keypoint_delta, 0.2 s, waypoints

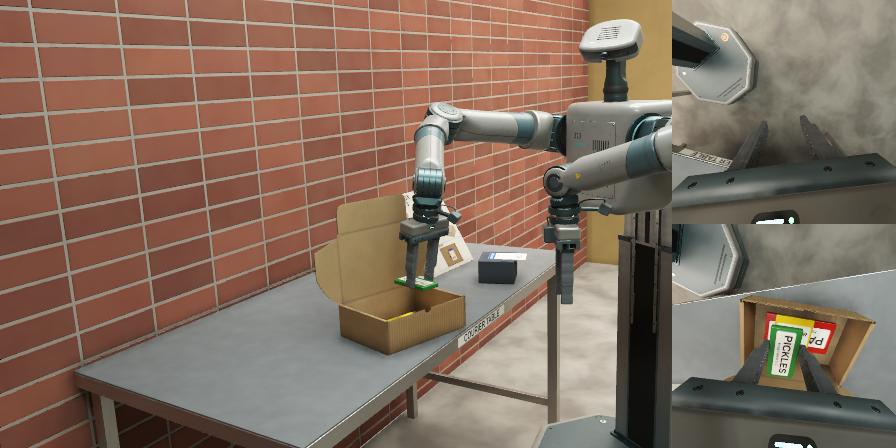R 183 487 1644, -10 98 16, -79 1 -61, 54. L 485 481 1444, 0 100 0, -17 0 -99, 60. Base. Camera 624, -1 20 98, 100 6 0

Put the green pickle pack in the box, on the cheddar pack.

R494503499487501489510499508 L501500501499499499499499499 B500499501
